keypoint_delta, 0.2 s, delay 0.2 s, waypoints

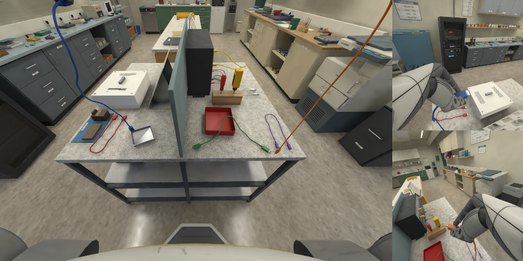R 332 -13 359, -48 74 47, 71 0 71, 2, tips 16 35 135, 18 57 136, 7 48 67, -11 47 60. L -336 19 464, 1 81 59, 100 0 -1, 4, tips 16 -37 134, 17 -67 136, 7 -48 67, -11 -46 60. Base. Head 0 48. Camera 1409, 0 74 67, 100 0 0

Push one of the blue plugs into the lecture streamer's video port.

R500500500504500503498500497t501516495i503485494m500500500r500501500 L533470400496501499505501498t503469486i506530486m500501501r500501500 B500500500 E500499
